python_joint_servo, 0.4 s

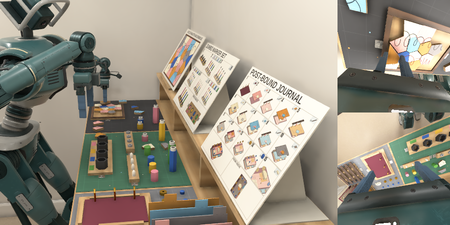R joints 111 81 -83 127 -71 109 -131, 311 -332 289, 1 0 -100, 0 100 0, 110. L joints 98 113 -115 98 -87 75 -8, 224 578 49, 1 -15 -99, 14 -98 15, 32. Torso joints 391. Base. Camera 550 -1457 652, 2 95 -31, 100 -1 2
right.servo_j([1.935, 1.416, -1.456, 2.219, -1.237, 1.905, -2.280])
right.gripper.move(0.110)
left.servo_j([1.717, 1.972, -2.004, 1.706, -1.520, 1.311, -0.134])
left.gripper.move(0.032)
torso.move(0.391)
base.move(0.000, 0.000, 0.000)

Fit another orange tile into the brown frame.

left.servo_j([1.714, 1.960, -2.021, 1.691, -1.516, 1.293, -0.143])
left.gripper.move(0.026)
